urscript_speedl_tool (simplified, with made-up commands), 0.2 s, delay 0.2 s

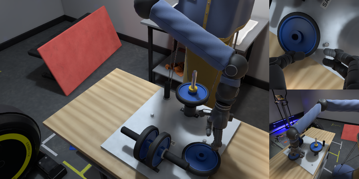R 292 870 670, -10 99 -14, 16 15 98, 48, tips 0 -36 159, 15 34 160, -15 35 160. Camera 947, -3 64 76, 100 5 0

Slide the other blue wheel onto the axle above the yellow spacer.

speedl(in_tool([0.018, -0.014, -0.028, 0.18, 0.17, -0.68]), a=5)
rq_move(174)
set_thumb([0.000, 0.000, 0.000])
set_index([0.000, 0.000, 0.000])
set_middle([0.000, 0.000, 0.000])
